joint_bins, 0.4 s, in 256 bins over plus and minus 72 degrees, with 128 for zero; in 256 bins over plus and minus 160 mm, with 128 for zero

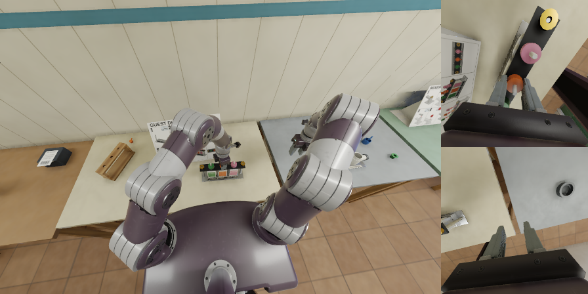R joints 41 19 39 81 0 40 145, 368 -455 1068, 0 1 -100, -10 -99 -1, 38. L joints -38 44 18 91 0 27 140, 392 -75 983, 0 0 -100, -98 -21 0, 32. Torso joints 849. Base. Camera 14 -12 1714, 56 -8 -82, -14 -99 0

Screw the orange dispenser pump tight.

128 128 128 128 128 128 128 104 128 128 129 127 129 129 36 0 128 128 128 128
